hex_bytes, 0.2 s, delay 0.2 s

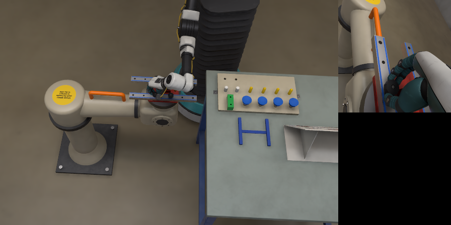R -34 1612 972, 0 100 0, -81 0 59, 23, tips 16 28 124, 24 65 125, 6 66 125, -10 43 56, -22 42 51. Base. Camera 2524, 2 88 47, 100 -2 0

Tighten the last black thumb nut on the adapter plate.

7FF7FF7FA7FF7FC472AC38007CC80480382C80280182C807800800800800800800800800800
